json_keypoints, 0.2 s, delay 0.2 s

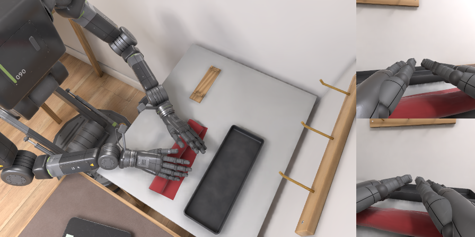R 550 28 8, 44 63 -64, 87 -12 48, 30, tips 55 104 74, 27 144 97, 4 153 102, -18 145 98, -40 122 86. L 559 49 10, 38 -67 -64, -88 -3 -48, 30, tips 55 -104 74, 27 -144 97, 4 -153 102, -18 -145 98, -39 -121 87. Base. Camera 741 -219 908, -24 38 -89, 88 48 -3
{"right": {"points": [496.9, -46.9, 84.6, 528.5, 31.4, -4.2, 571.6, 25.4, 19.7], "thumb": [55.2, 103.8, 74.2], "index": [26.7, 143.8, 97.0], "middle": [4.3, 153.2, 101.9], "ring": [-17.6, 144.6, 97.6], "little": [-39.7, 121.9, 86.3]}, "left": {"points": [513.7, 130.0, 86.2, 536.9, 48.6, -2.4, 580.5, 50.3, 21.5], "thumb": [55.1, -103.7, 74.3], "index": [27.1, -143.6, 96.9], "middle": [4.3, -153.5, 102.1], "ring": [-17.9, -144.6, 97.7], "little": [-39.5, -121.5, 87.2]}, "base": [0.0, 0.0, 0.000]}

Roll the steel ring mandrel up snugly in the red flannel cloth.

{"right": {"points": [458.3, -44.9, 90.9, 490.6, 33.5, 2.4, 533.4, 27.5, 26.6], "thumb": [55.2, 103.7, 74.3], "index": [26.6, 143.8, 97.1], "middle": [4.3, 153.4, 101.6], "ring": [-17.4, 144.4, 98.1], "little": [-39.5, 122.5, 85.6]}, "left": {"points": [474.7, 131.7, 90.7, 498.2, 49.6, 2.9, 541.5, 51.4, 26.6], "thumb": [55.8, -103.8, 74.3], "index": [27.1, -143.5, 97.0], "middle": [4.4, -153.2, 102.2], "little": [-39.8, -123.9, 83.8]}}
